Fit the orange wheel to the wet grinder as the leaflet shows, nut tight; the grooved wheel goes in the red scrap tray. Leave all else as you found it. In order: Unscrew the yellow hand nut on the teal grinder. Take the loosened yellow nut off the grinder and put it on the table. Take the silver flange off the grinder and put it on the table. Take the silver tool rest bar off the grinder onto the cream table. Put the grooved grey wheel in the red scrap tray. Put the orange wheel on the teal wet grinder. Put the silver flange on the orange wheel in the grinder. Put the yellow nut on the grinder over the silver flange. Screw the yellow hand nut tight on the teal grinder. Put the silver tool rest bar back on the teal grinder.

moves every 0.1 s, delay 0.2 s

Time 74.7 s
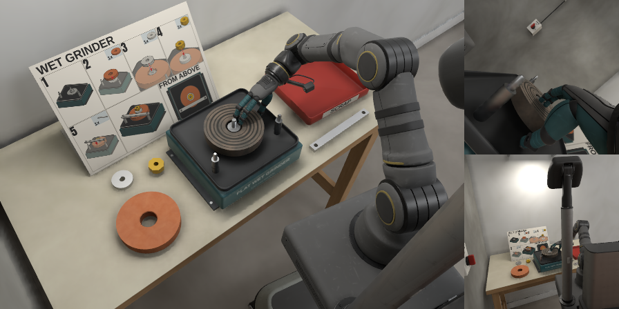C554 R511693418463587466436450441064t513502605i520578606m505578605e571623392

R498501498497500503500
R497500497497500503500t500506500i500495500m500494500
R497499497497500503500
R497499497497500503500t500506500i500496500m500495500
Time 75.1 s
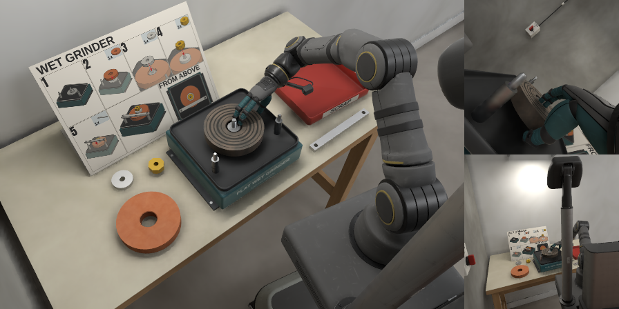C554 R510693417460584463438446443056t513508605i520577606m505576605e571625393

R497499497t500508500i500497500m500495500
R497499498499500502500t501510500i500497500
R497499498501500499500t501512499m500496500
R497498498503500497500t501513499i500497500m500496500
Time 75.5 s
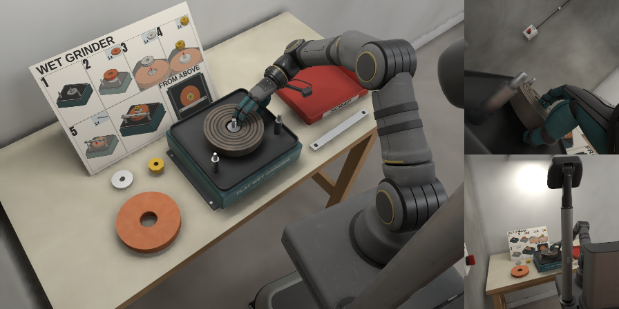C554 R510693416458582461440442445053t513507605i520573605m506573605e571626394

R497497497507500492500t501514499m499495500
R497496497511500488500t501516499
R497495497514500485500t501517499i499496500m499494500
R497495497515500484500t501518498
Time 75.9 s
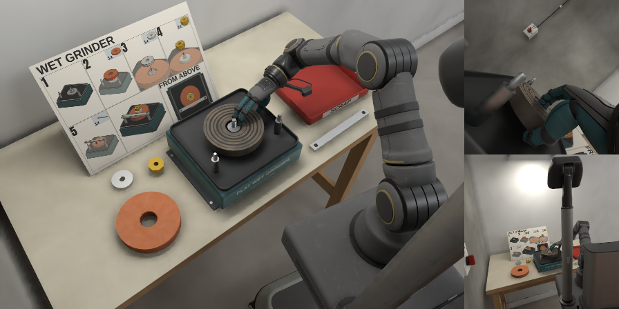C554 R510692416460584463438445443052t513507604i520572605m506572605e571624393

R496496496515500483500t501518498i500495500m500492499
R496497496514500484500i500493500m500491499
R496499496512499486500t501518498i500492500
R497500497510499489500
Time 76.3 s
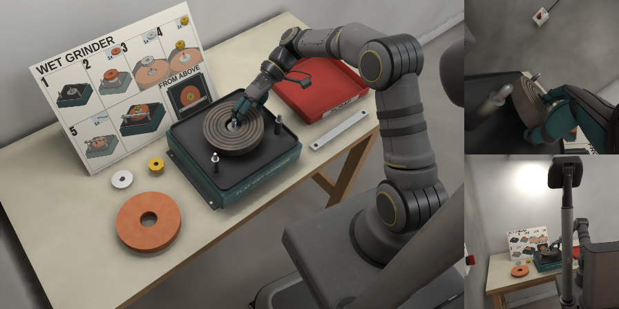C554 R510691417474594477431465437050t513510605i519572605m505572605e569617386

Rt500520497m500490499
R498503497t500520496i500492499m500489498
Rt500521496m500488498
hold
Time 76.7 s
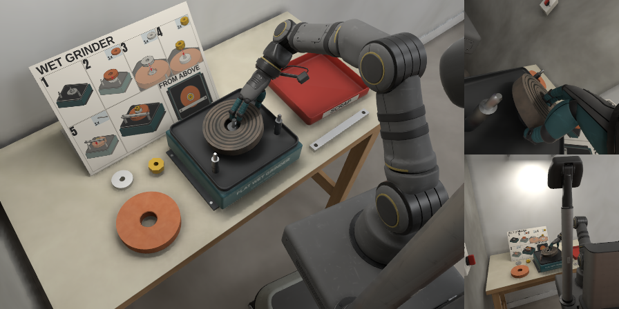C554 R510689417484598486428479434048t514511605i519571605m505573605e568614382

Rt500523495i500491500m501487498
hold
Rt500525495i500490500m500486498
hold
R498504497501499498500t501527493i499488499m500485497
R499504498499499501500
R500504499495500506500t501529493i499487499m500483497
R500503500492500509500
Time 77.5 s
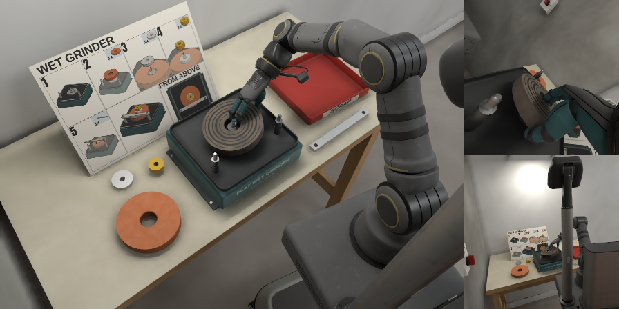C554 R510689417484598485428478434047t513512604i519570605m505572605e568615383

R501501501491500511500t501530492i499486499
R502498502491500511500
R501493502494500508500t502529492i500485498m500483496
R501487501496500505500i500483498m500482495
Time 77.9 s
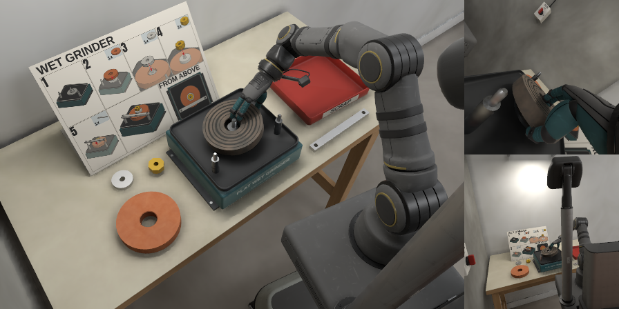C554 R509690416475594477430466437043t512515604i519570605m505571605e569617386

R501481500t503528492i500482498m499481495
R501477500t504529491m499481494
R501475500e500492492
R502472501e499492492
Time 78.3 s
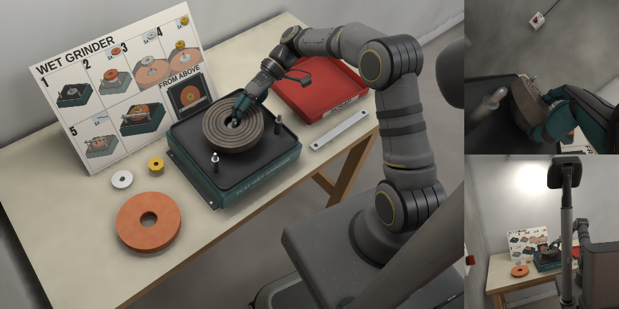C554 R509688417469591472433458439041t512517603i519570605m506571606e570618387

R502475500t504529491i499481497m498480494
R501481500
R501489500
hold
